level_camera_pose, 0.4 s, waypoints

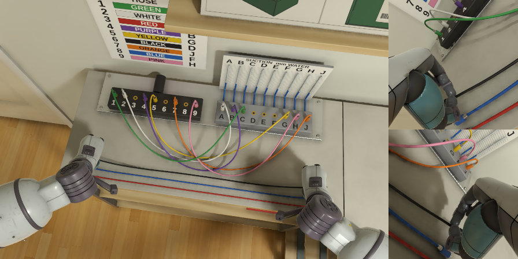R 371 1054 192, 35 93 -2, 11 -2 99, 0, tips 25 48 134, 28 65 136, 9 56 78. L -348 1052 291, -34 94 5, -12 0 -99, 0, tips 24 -47 134, 28 -65 136, 9 -56 78. Base. Camera 1094, -1 94 35, 100 1 0
R593763298535593498511498599000t500500500i500500500m500500500 L413763323466594505488500401000t500500500i500500500m500500500 B500500500

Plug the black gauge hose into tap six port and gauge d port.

R586747306512599500512499599000t501511494i502490493 L421747329488599501488500401000t501486492i502512492m500500499
